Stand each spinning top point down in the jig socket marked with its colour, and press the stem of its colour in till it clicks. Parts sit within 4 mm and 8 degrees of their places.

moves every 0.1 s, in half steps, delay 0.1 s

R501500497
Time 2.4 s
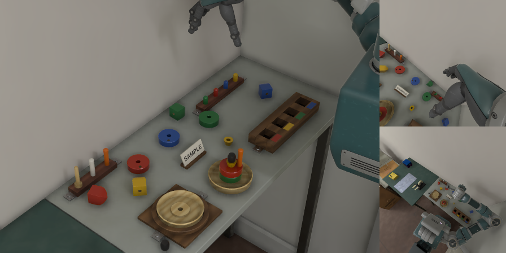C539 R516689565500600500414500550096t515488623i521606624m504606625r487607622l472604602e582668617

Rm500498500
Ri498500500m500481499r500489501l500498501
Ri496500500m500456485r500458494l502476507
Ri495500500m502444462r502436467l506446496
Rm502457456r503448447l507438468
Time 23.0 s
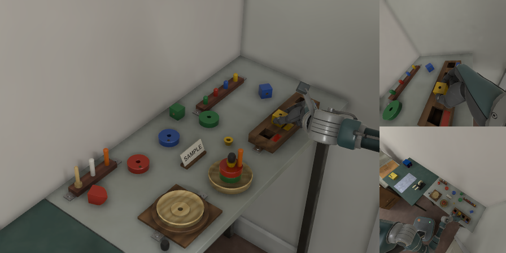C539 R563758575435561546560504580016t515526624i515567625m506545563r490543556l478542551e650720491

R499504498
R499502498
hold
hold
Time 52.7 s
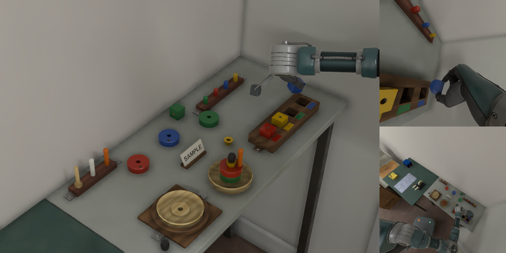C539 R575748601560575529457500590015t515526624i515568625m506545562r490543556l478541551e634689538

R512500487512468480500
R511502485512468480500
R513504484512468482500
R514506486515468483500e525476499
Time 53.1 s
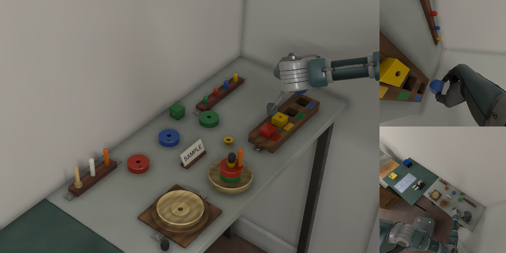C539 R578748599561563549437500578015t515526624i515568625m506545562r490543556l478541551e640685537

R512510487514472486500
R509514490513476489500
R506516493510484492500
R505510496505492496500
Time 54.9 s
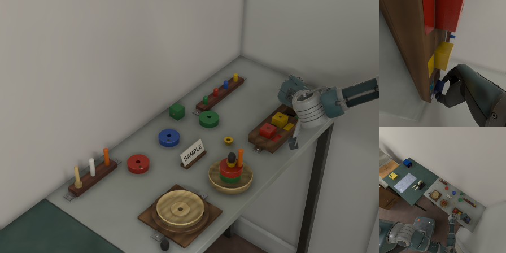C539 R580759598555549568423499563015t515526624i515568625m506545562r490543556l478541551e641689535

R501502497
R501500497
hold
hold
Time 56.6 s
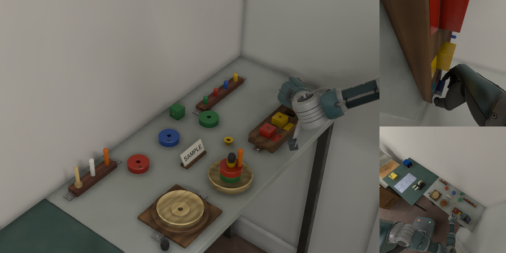C539 R580759598555549568423499563030t515515625i515578625m506543573r490541563l478540557e641689534

R499466498499500498500l501500502e503472514
R490452495r500500502e498466518
R471452492497500499500r500499501e488476518
R446462489498502501500l500500501e470498516
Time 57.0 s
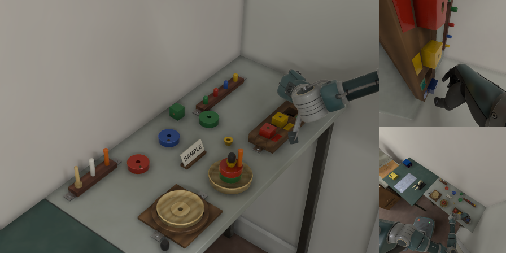C539 R578752598555549567423500563031t515515625i515578625m506544574r490541566l479540558e641684537

R424474486499502503500l500499501
R408486484499502503500
R401494482496502501500
R398498481
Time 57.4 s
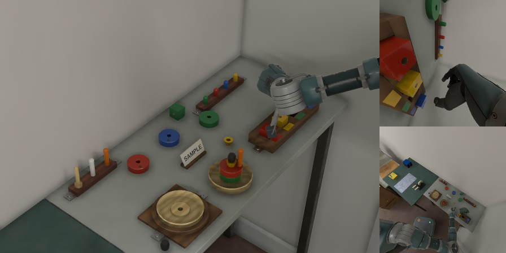C539 R557748594555552565424500565031t515515625i515578625m506544574r490540566l479539559e629691539

R398498481499500503500
R397498482497502503500
R397496482
R397496482499500503500
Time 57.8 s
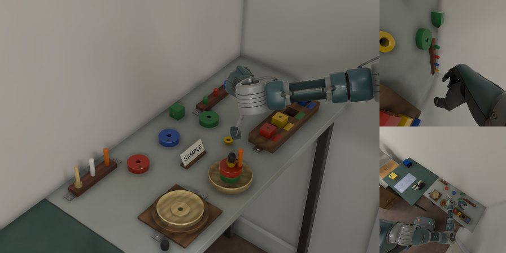C539 R536748591556553564424501565031t515515625i515578625m506544574r490540566l479539559e611703535

R398498481500500504500
R398498481498500505500
R398500481497500503500
R401506482497500503500
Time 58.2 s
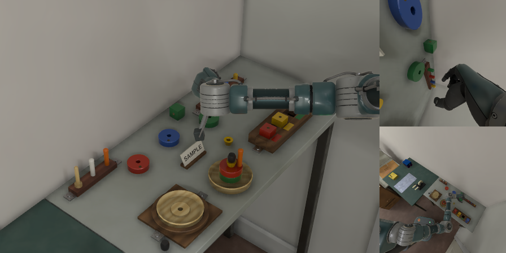C539 R514748587555555563425500566031t515515625i515578625m506544574r490540566l479539559e591709529

R405512481
R419518484499500503500
R441522486499502503500
R465520492
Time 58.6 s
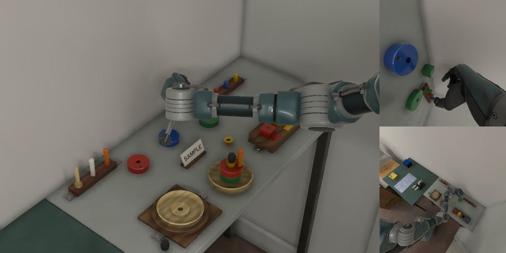C539 R499752585555557562425500566031t515515625i515578625m506544574r490540566l479539559e572710521

R485512495
R497504497
hold
hold
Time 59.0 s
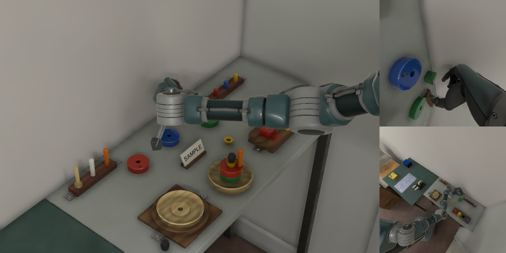C539 R497754585555557562425500566031t515515625i515578625m506544574r490540566l479539559e569710520

R501498497
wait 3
R501508497499500503500
R503518497497500503500
R503522497
R504518499
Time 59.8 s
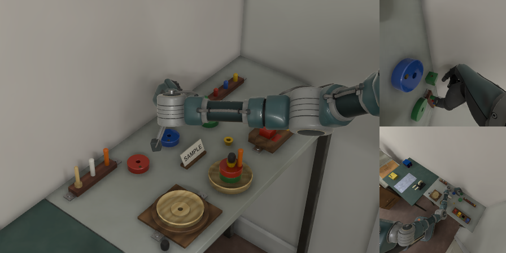C539 R497757584554558561425500566031t515515625i515578625m506544574r490540566l479539559e569710519

R501510497
R501506497
R506502493
R511500489
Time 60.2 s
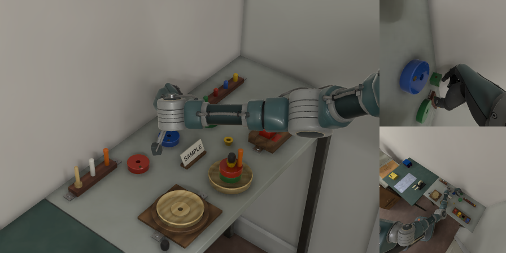C539 R497759584554559561425500566031t515515625i514579625m506544574r490540566l479539559e569710518

R518498485
R521498481i501499500
R523498481e525504510
R521496481i501498500
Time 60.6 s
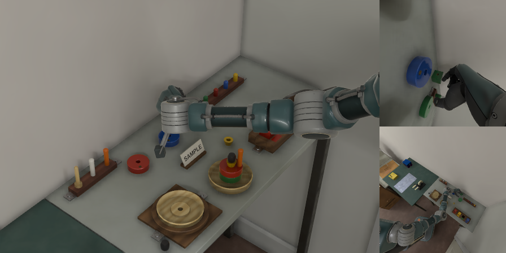C539 R500759581553559561425500566031t515515625i514579625m506544574r490540566l479539559e574712520

R515492488
R504486494
R491482504
R480482510i500501500
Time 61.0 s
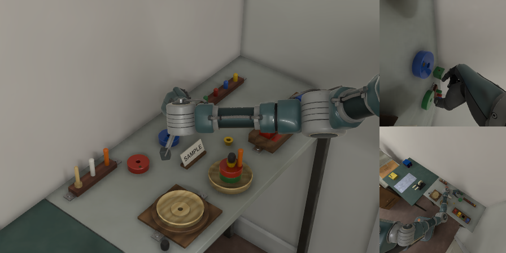C539 R501757580554559561425500566031t515515625i515578625m506544574r490540566l479539559e575712521

R476490511
R478496510
R487500505
R494500502
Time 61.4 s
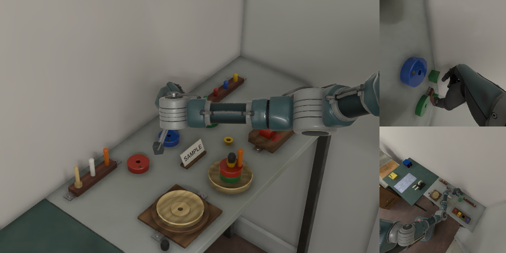C539 R497756583554559561425500566031t515515625i515578625m506544574r490540566l479539559e570710519

R500498500
hold
hold
hold
R500506506500506500500
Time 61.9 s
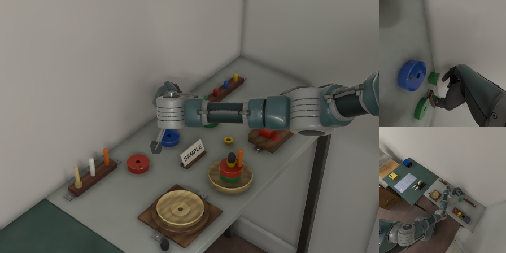C539 R496756583554559561425500566031t515515625i515578625m506544574r490540566l479539559e569710519

R501512513500510500500
R499514509500508500500
R501510502
R504506499
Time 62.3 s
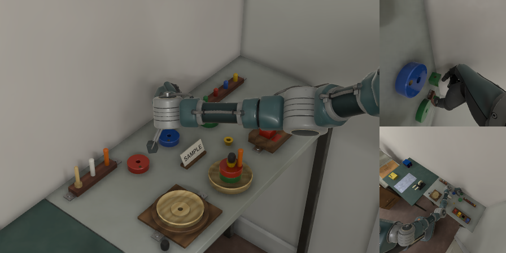C539 R496759585557559558429500570031t515515625i515578625m506544574r490540566l479539559e565709518

R503504497
R503504497
hold
hold
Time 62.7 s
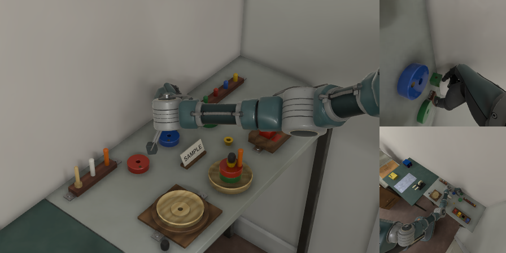C539 R496759585556558558429499570031t515515625i514578625m506544574r490540566l479539559e564709517

R507502495i501500500
R508502493
R513502489
R516502485i502498500
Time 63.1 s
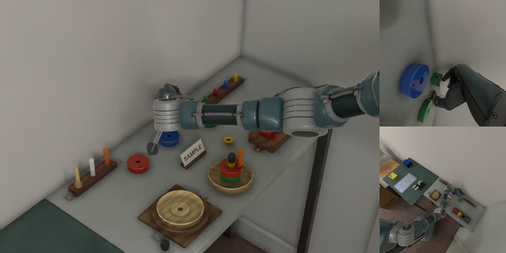C539 R497759584556559558428499570032t515515625i514580625m506544574r490540566l479539559e566709518

R521502481
R521500481i502497501
R519502482i502496501
R515500483i502496500
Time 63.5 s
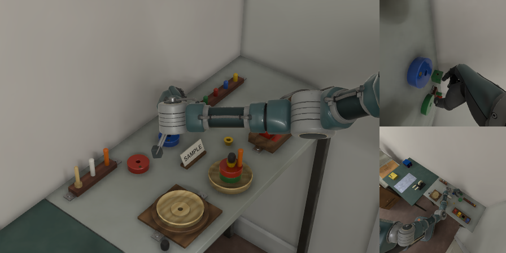C539 R500759581556559558428499570032t515515625i515580626m506544574r490540566l479539559e571712518

R510494488
R505486496i502496500
R493482505i501498500
R483484511i499501500
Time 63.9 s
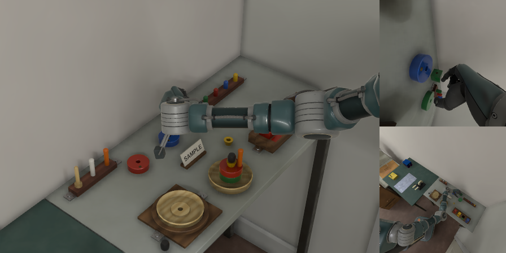C539 R500757581557559558429500570030t515515625i517576626m506544574r490540566l479539559e572712519

R479490512
R480496510i499502500
R487498505
R494498502
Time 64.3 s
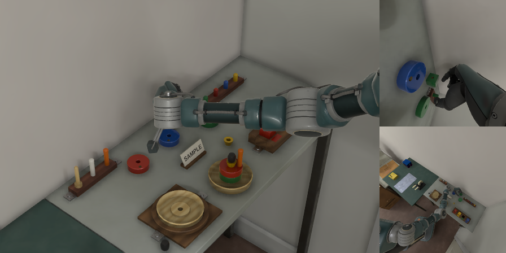C539 R496756583557559558429500570031t515515625i515578626m506544574r490540566l479539559e566709518

hold
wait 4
R504498499
hold
hold
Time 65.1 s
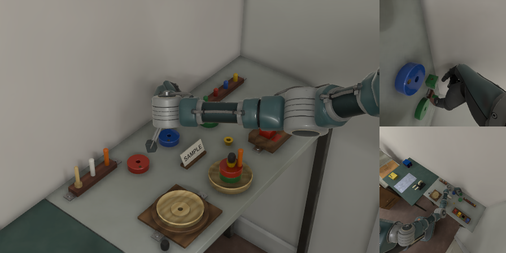C539 R496756583557559558429500570031t515515625i515578626m506544574r490540566l479539559e566709518

hold
R493500503497496503500t501503500i500497500
R486502508496492506500t501508499i500493499m500500498r500501499l500500499
R488508507496494506500t501503500i500498500m499500500r500501500l501500500
R495514504t500499500i500501500
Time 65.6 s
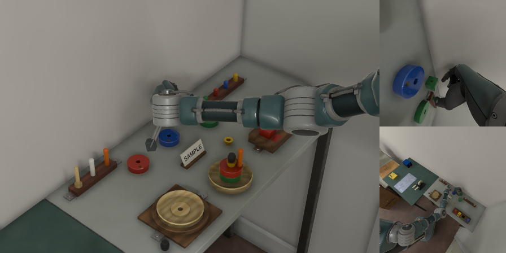C539 R494758585553561558426500567023t515520624i515573625m506544573r490541565l479539559e565708518

R497522499m500500501r500500501l500500501
R499526498
R501524497
R503518497
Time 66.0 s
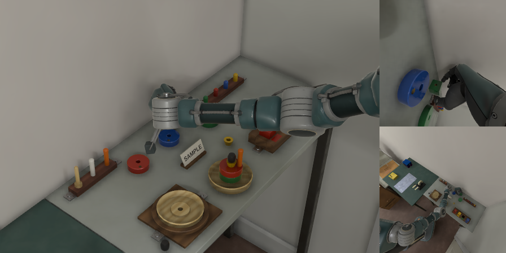C539 R493762585553562558426500567028t515517625i516576625m506544574r490541566l479539560e563708516

R503510497
hold
hold
hold
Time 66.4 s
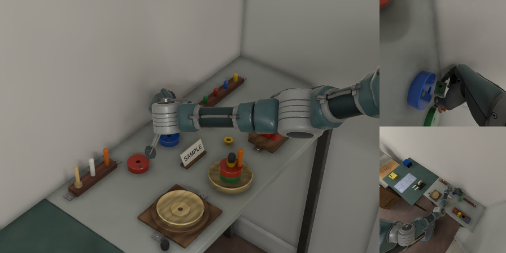C539 R493764585553562558426499567028t515517625i516576625m506544574r490541566l478539560e562708516

R504498499
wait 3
Rt500506500i500495500
R501498497
Rt500506500
Rt500505500i500495500
Rt500505500
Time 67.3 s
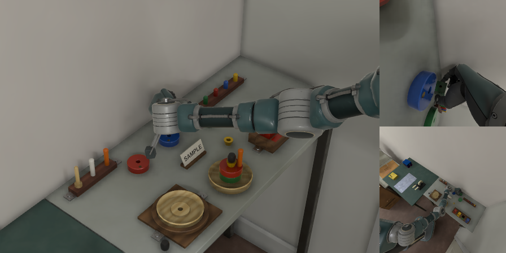C539 R493765585553562558426500567019t515524625i516571625m506544574r490541566l478539560e562708516

Ri500495500
Rt500501499i500498499
Rt500505498i500494498m500500499r500500499l501500499
Rt501510497i501490497m500500497r500500497l501500497
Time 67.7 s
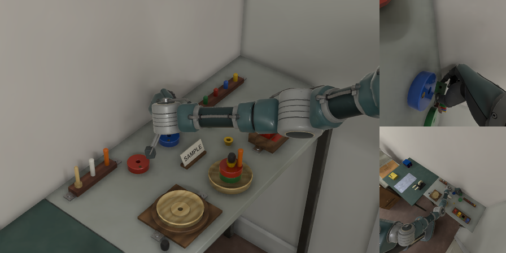C539 R493765585553562558426499567017t515525625i516569625m506544574r490541566l478539560e562708516

Rt501512498i501489498
R503492497m500500497r500500497
R503482497m500500497r500500497l501500497
R508466499496502501500m500500497
